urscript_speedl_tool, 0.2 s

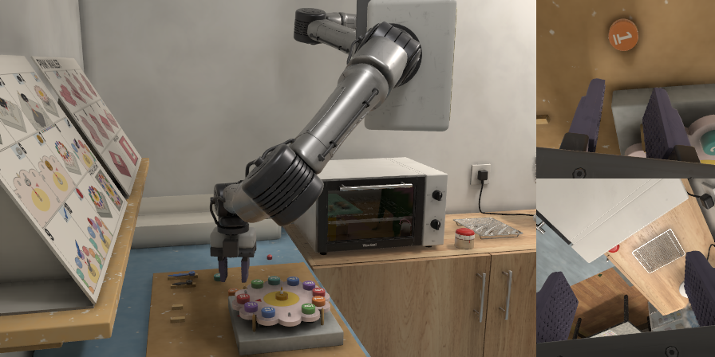R 451 54 1896, 0 100 0, 27 0 96, 94. L -79 463 1124, 0 100 0, 99 0 -10, 36. Base. Camera 542, 0 21 98, 100 1 0

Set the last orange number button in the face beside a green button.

speedl(in_tool([0.000, 0.000, 0.000, 0.00, 0.00, 0.00]), a=5) # right
rq_move(0) # right
speedl(in_tool([0.100, -0.040, 0.085, -0.01, 0.00, 0.54]), a=5) # left
rq_move(157) # left
set_base([0.000, 0.000, 0.00])
